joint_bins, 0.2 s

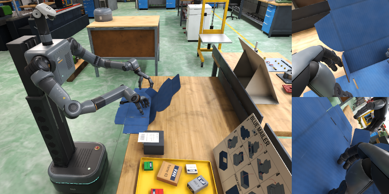R joints 36 27 -44 84 57 -50 -48, 629 -19 21, 35 0 -94, 12 99 5, 61, tips 16 7 123, 27 84 125, 6 83 124, -16 84 121. L joints 21 42 -27 100 42 -55 43, 630 187 80, 1 -40 -92, -100 -1 0, 62, tips 16 -7 124, 27 -86 125, 6 -86 125, -16 -86 121. Torso joints 675. Base. Camera 763 -1159 843, -8 84 -53, 100 8 -4

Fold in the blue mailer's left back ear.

128 128 128 128 128 128 128 121 129 129 128 128 128 128 128 128 128 128 128 128 139 114 119 118 115 127 136 165 128 128 128 128 128 128 128 128 128 128 128 128 128 128 128 128
